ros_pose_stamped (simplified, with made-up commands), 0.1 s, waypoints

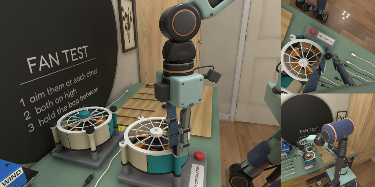R 384 367 158, 0 0 -100, -69 72 0, 25. Base. Camera 322 748 442, 35 -87 -36, -94 -35 -6
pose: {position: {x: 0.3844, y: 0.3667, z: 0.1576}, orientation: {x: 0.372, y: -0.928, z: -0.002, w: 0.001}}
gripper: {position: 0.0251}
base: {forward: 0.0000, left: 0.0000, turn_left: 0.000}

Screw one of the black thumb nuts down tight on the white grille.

pose: {position: {x: 0.3841, y: 0.3664, z: 0.1580}, orientation: {x: 0.321, y: -0.947, z: -0.001, w: 0.001}}
gripper: {position: 0.0000}
base: {forward: 0.0000, left: 0.0005, turn_left: 0.000}
